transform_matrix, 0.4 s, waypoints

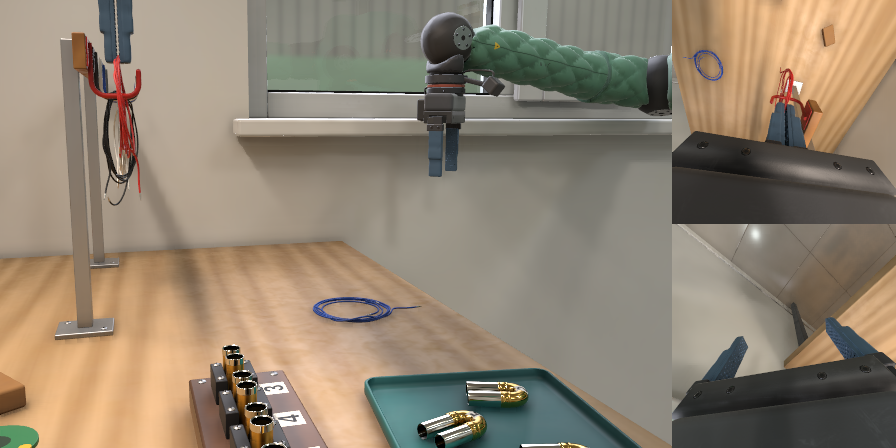R 697 -345 152, 0 0 -100, 0 100 0, 110. L 900 225 301, 0 0 -100, 79 62 0, 2. Camera 448 778 244, 36 -92 -17, -93 -37 1
right matrix: -1.000 -0.001 -0.003 0.697 -0.001 1.000 0.000 -0.345 0.003 0.000 -1.000 0.152; gripper: 0.110
left matrix: -0.617 0.787 -0.001 0.900 0.787 0.617 -0.004 0.225 -0.003 -0.003 -1.000 0.301; gripper: 0.002

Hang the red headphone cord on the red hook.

right matrix: -1.000 -0.001 -0.002 0.697 -0.001 1.000 -0.001 -0.345 0.002 -0.001 -1.000 0.152
left matrix: -0.624 0.781 0.002 0.910 0.781 0.624 -0.001 0.219 -0.002 0.001 -1.000 0.274; gripper: 0.016
